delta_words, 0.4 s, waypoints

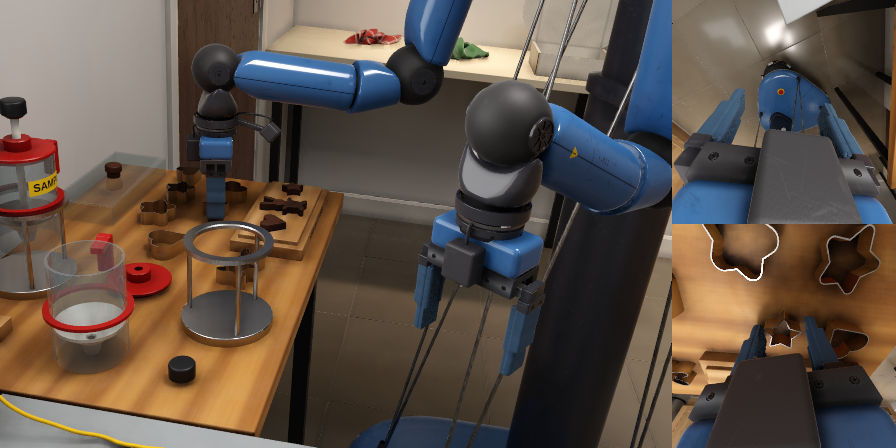R -160 485 1078, 1 100 -1, -14 1 99, 51. L 166 397 603, 0 100 0, -73 0 69, 94. Base. Camera 507, 3 42 90, 100 -8 0

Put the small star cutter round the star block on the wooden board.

R right 1 up 5 tipaway 0 close 16 L right 0 B500500500
